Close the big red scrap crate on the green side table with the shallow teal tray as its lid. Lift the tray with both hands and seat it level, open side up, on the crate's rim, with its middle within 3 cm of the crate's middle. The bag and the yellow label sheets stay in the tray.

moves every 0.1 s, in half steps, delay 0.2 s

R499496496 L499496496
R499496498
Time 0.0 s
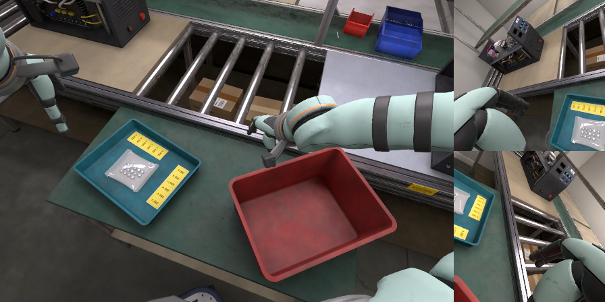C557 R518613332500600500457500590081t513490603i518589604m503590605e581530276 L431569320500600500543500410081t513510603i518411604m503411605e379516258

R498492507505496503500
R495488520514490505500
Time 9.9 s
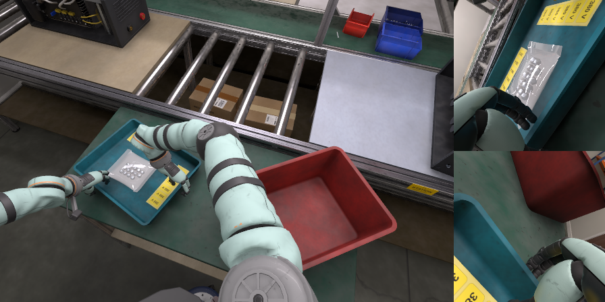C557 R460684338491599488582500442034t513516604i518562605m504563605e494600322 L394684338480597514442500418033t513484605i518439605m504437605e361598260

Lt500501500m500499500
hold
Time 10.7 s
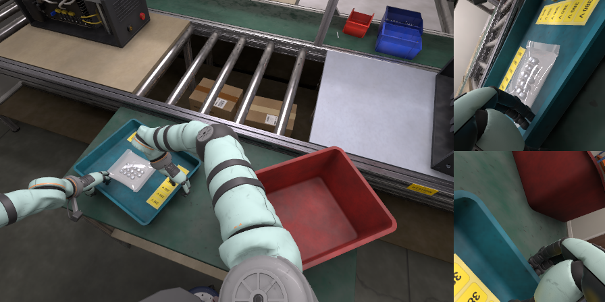C557 R460684338491599488582500442036t513515604i518564605m504564605e494600322 L394684337480597514443500418036t513485605i518436606m504436605e361598260

hold
Rt500504500i500496500m500496500 Lt500495500i500505500m500504500
Rt500505500i500495500 Lt500494500i500506500m500505500
Ri500495500m500496500 Lt500494500i500506500m500505500
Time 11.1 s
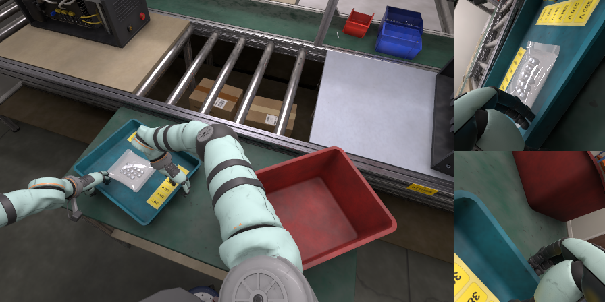C557 R460684338491599488582500442036t513515604i518564605m504564605e494600322 L394684337480597514443500418036t513485605i518437606m504436605e361598260

Rt500504500i500495500m500496500 Lt500495500i500506500m500505500
Rt500503500i500495500m500496500 Lt500495500i500506500m500505500
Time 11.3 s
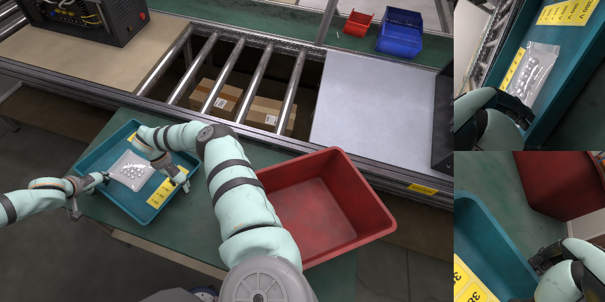C557 R460684338491599488582500442029t513518604i518560605m504561605e494600322 L394684337480597514443500418028t513481605i518441606m504440605e361598260

Rt500503500i500495500m500496500 Lt500495500i500506500m500505500
Rt500504500i500495500m500496500 Lt500495500i500506500m500505500
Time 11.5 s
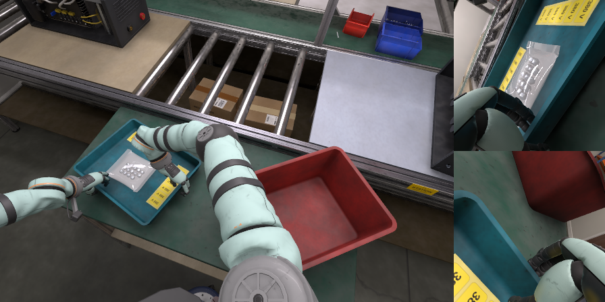C557 R460684338491599488582500442025t513520604i518557605m504558605e494600322 L394684337480597514443500418022t513478605i518444606m504443605e361598260

Ri500495500m500496500 Lt500495500i500506500m500505500
Rt500504500i500495500m500496500 Lt500495500i500506500m500505500
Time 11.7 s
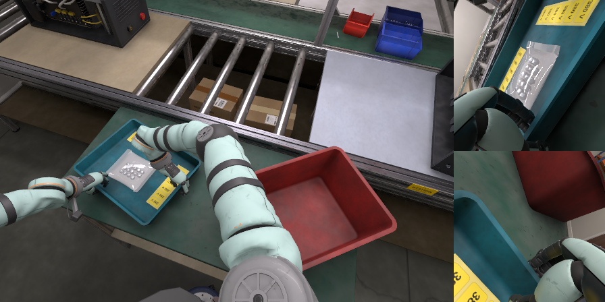C557 R460684338491599488582500442021t513522604i518554605m504556605e494600322 L394684337480597514443500418016t513475605i518448606m504446605e361598260

Rt500504500i500495500m500496500 Lt500495500i500507500m500505500
Rt500504500i500495500m500496500 Lt500494500i500506500m500505500
